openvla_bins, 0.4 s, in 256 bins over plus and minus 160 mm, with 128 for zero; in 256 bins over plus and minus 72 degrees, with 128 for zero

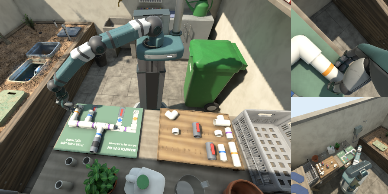R -501 88 963, 62 51 60, -78 34 52, 40, tips 15 19 125, 24 74 125, 7 74 125. Base. Camera 1732, -2 -61 -79

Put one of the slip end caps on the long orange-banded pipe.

124 124 123 128 128 128 108 128 128 128 128 128 128 128 128 128 128 128 128
